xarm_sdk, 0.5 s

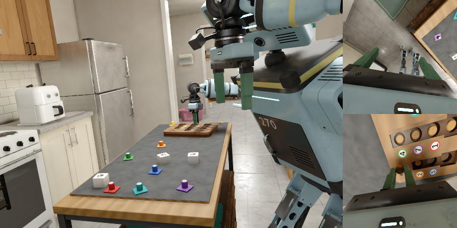R 197 -630 935, 0 0 -100, -63 -78 0, 23. L 421 264 1188, 0 0 -100, 0 -100 0, 110. Base. Camera 691 778 1275, -23 -96 -18, -96 25 -10
right.set_servo_cartesian([196.8, -630.3, 935.4, -179.8, 0.2, -39.1])
right.set_gripper_position(178)
left.set_servo_cartesian([421.2, 263.9, 1188.0, 179.9, 0.0, 0.1])
left.set_gripper_position(850)
base.move(0.0, 0.0, 0.0)

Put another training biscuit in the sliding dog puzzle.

right.set_servo_cartesian([107.7, -717.3, 929.8, -180.5, 0.0, -39.1])
right.set_gripper_position(160)
left.set_servo_cartesian([421.3, 263.7, 1187.9, 180.0, 0.0, 0.1])
